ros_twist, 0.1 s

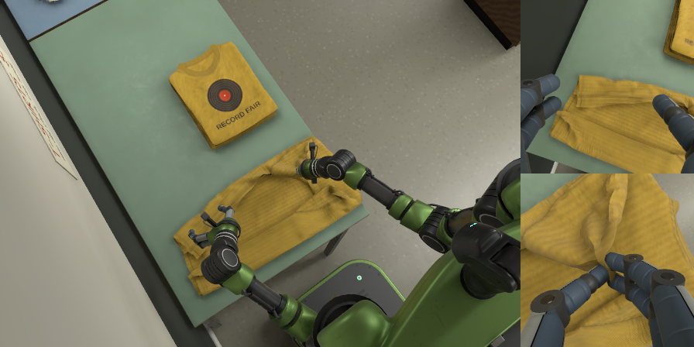R 529 -93 910, 23 -13 -96, -49 -87 0, 0, tips 0 -4 146, 12 6 147, -12 6 148. L 527 289 1152, 61 11 -79, 18 -98 0, 89, tips 0 54 146, 12 -52 147, -12 -52 147. Base. Camera 155 356 2715, 24 -16 -96, -59 -81 -1

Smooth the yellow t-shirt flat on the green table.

right_twist: {linear: {x: -0.074, y: 0.011, z: -0.059}, angular: {x: 0.05, y: 0.08, z: 0.05}}
right_gripper: {position: 0.000}
right_thumb: {thumb_x: 0.000, thumb_y: 0.000, thumb_z: 0.000}
right_index: {index_x: 0.000, index_y: 0.000, index_z: 0.000}
right_middle: {middle_x: 0.000, middle_y: 0.000, middle_z: 0.000}
left_twist: {linear: {x: 0.000, y: 0.000, z: 0.000}, angular: {x: 0.00, y: 0.00, z: 0.00}}
left_gripper: {position: 0.089}
left_thumb: {thumb_x: 0.000, thumb_y: 0.000, thumb_z: 0.000}
left_index: {index_x: 0.000, index_y: 0.000, index_z: 0.000}
left_middle: {middle_x: 0.000, middle_y: 0.000, middle_z: 0.000}
cmd_vel: {linear: {x: 0.000, y: 0.000}, angular: {z: 0.00}}
